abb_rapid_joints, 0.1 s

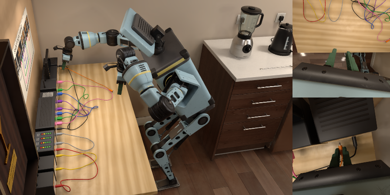R joints 124 40 -98 46 94 -67 6, 724 -445 52, 32 0 -95, -1 -100 0, 11. L joints 147 58 -71 113 115 -115 50, 410 287 320, 13 -3 -99, -22 -98 0, 31. Torso joints 332. Base. Camera 589 1504 1184, -21 -78 -59, -97 22 5
T_ROB_R: MoveAbsJ [123.9,40.4,-98.2,46.2,94.0,-67.4,6.3], vmax, fine, tool0;
T_ROB_R: g_MoveTo 10.6;
T_ROB_L: MoveAbsJ [147.2,58.0,-70.6,112.9,114.9,-115.1,50.1], vmax, fine, tool0;
T_ROB_L: g_MoveTo 30.9;
Set_torso [332.1];
Set_base [0.0,0.0,0.0];

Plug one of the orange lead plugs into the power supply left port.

T_ROB_R: MoveAbsJ [123.5,38.9,-97.8,43.3,94.2,-67.4,4.9], vmax, fine, tool0;
T_ROB_R: g_MoveTo 0.0;
